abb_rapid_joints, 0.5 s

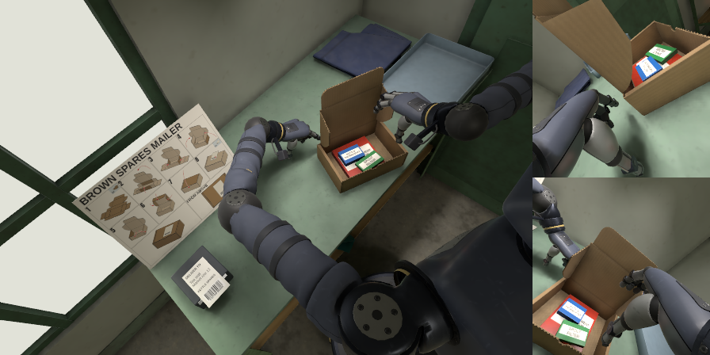R joints 83 48 -88 143 30 -92 91, 458 -117 1026, 32 4 -95, 95 4 32, 84, tips 15 -4 124, 21 94 125, 4 97 125, -13 98 122, -28 98 105. L joints 76 22 -98 53 136 -53 -80, 623 51 845, 1 -17 -98, -3 98 -17, 72, tips 15 12 123, 15 -106 124, 6 -44 74, -10 -40 66, -22 -39 59. Torso joints 694. Camera 69 321 1712, 51 -11 -86, -43 -89 -14
T_ROB_R: MoveAbsJ [83.5,47.5,-87.8,143.0,29.6,-92.2,91.0], vmax, fine, tool0;
T_ROB_R: g_MoveTo 84.0;
T_ROB_R: Set_thumb [15.4,-3.5,124.3];
T_ROB_R: Set_index [20.9,93.8,125.2];
T_ROB_R: Set_middle [3.8,97.2,125.2];
T_ROB_R: Set_ring [-12.6,97.7,121.8];
T_ROB_R: Set_little [-28.4,98.4,105.4];
T_ROB_L: MoveAbsJ [76.1,21.9,-97.7,53.0,136.4,-52.7,-79.8], vmax, fine, tool0;
T_ROB_L: g_MoveTo 72.1;
T_ROB_L: Set_thumb [15.2,12.5,122.7];
T_ROB_L: Set_index [14.9,-105.6,123.7];
T_ROB_L: Set_middle [6.2,-43.6,74.2];
T_ROB_L: Set_ring [-9.9,-40.5,66.4];
T_ROB_L: Set_little [-21.7,-39.1,59.3];
Set_torso [694.1];

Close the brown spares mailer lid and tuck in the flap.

T_ROB_R: MoveAbsJ [85.6,56.5,-84.0,140.9,29.4,-70.6,82.0], vmax, fine, tool0;
T_ROB_R: g_MoveTo 44.7;
T_ROB_R: Set_thumb [15.0,14.9,124.6];
T_ROB_R: Set_index [20.9,71.2,125.3];
T_ROB_R: Set_middle [3.9,73.8,125.2];
T_ROB_R: Set_ring [-12.6,75.8,121.8];
T_ROB_R: Set_little [-27.7,80.0,109.2];
T_ROB_L: MoveAbsJ [76.3,22.0,-97.8,53.3,136.4,-52.8,-79.6], vmax, fine, tool0;
T_ROB_L: Set_thumb [15.3,12.3,122.6];
T_ROB_L: Set_index [15.0,-105.8,123.6];
T_ROB_L: Set_middle [6.1,-43.7,74.5];
T_ROB_L: Set_ring [-9.9,-40.5,66.6];
T_ROB_L: Set_little [-21.5,-39.1,59.1];
Set_torso [691.5];
